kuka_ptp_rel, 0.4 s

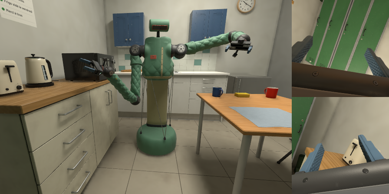R joints 15 -2 17 120 158 27 -30, 784 -467 1069, 84 -46 30, -54 -58 61, 73. L joints 18 106 -26 119 -29 16 -46, 692 519 1147, 76 -52 -39, 52 85 -13, 110. Torso joints 651. Camera 1649 34 1066, -97 -10 -24, -10 99 0

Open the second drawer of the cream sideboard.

R: PTP_REL {A1 -7.72, A2 9.20, A3 -10.59, A4 -1.47, A5 -7.19, A6 6.74, A7 12.44}
R: GRIP(68.5)
L: PTP_REL {A1 -0.10, A2 -0.14, A3 0.06, A4 -0.16, A5 -0.03, A6 0.11, A7 -0.03}
